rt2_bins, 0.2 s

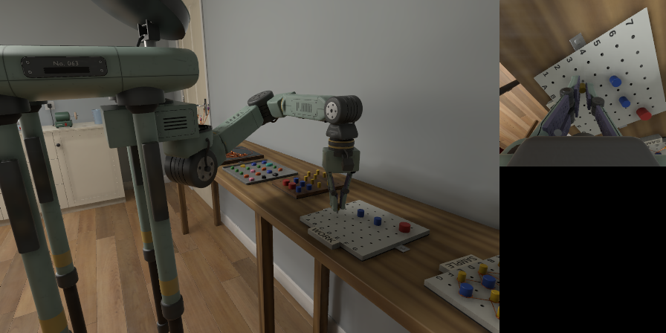R 551 -232 58, -1 0 -100, 86 -52 -1, 9. Base. Camera 6 -788 383, 44 86 -28, 88 -46 -4

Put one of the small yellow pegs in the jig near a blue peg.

0 128 128 127 128 128 128 255 128 128 128
